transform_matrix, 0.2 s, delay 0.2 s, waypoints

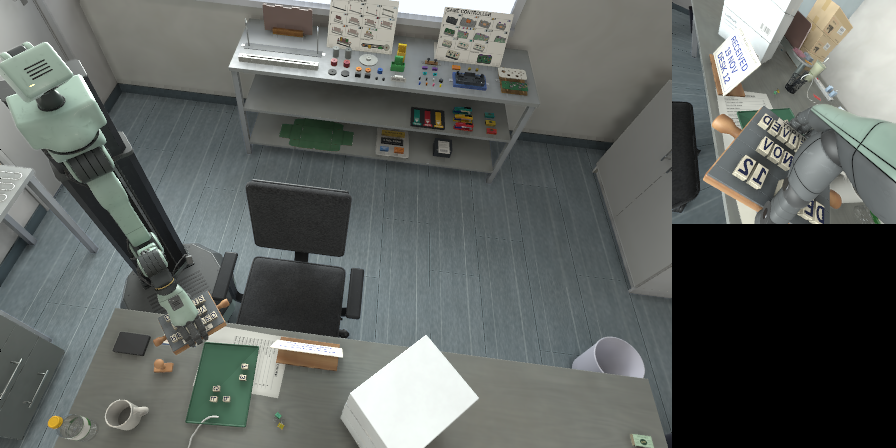R 541 36 164, 0 -1 -100, 100 -1 0, 115, tips 19 -20 144, 28 132 145, 6 132 147, -16 132 143. Base. Camera 1165 103 1500, -43 35 -84, 57 82 5
matrix: 0.010 1.000 -0.003 0.541 1.000 -0.010 -0.007 0.036 -0.008 -0.003 -1.000 0.164; gripper: 0.115; thumb: 0.019 -0.020 0.144; index: 0.028 0.132 0.145; middle: 0.006 0.132 0.147; ring: -0.016 0.132 0.143
base: 0.000 0.000 0.000

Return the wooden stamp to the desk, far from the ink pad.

matrix: 0.009 1.000 0.000 0.542 1.000 -0.009 -0.007 0.040 -0.007 0.000 -1.000 0.168; thumb: 0.015 0.004 0.148; index: 0.027 0.113 0.150; middle: 0.006 0.120 0.149; ring: -0.015 0.125 0.145
